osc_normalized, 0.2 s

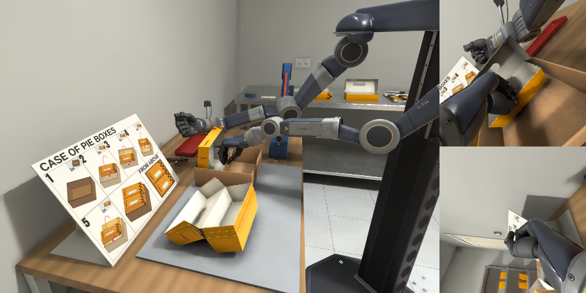R 664 -420 241, 50 71 50, 86 -45 -23, 0, tips 35 65 102, 20 42 64, 6 40 64, -10 37 59, -22 37 55. L 516 -330 73, 26 -20 -94, -52 79 -31, 0, tips 17 -43 124, 22 -55 125, 3 -50 125, -13 -47 120, -27 -51 109. Base. Camera 918 470 514, -39 -84 -39, -90 43 -2

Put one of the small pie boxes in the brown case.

[0.002, 0.000, -0.008, 0.000, 0.000, 0.000, 1.00, 0.000, 0.000, 0.000, 0.000, 0.000, 0.000, 0.000, 0.000, 0.000, 0.000, 0.000, 0.000, 0.000, 0.000, 0.000, 0.003, -0.001, -0.005, -0.003, -0.013, -0.009, 0.99, 0.000, 0.000, 0.000, 0.000, 0.000, 0.000, 0.000, 0.000, 0.000, 0.000, 0.000, 0.000, 0.000, 0.000, 0.000, 0.000, 0.000, 0.000]
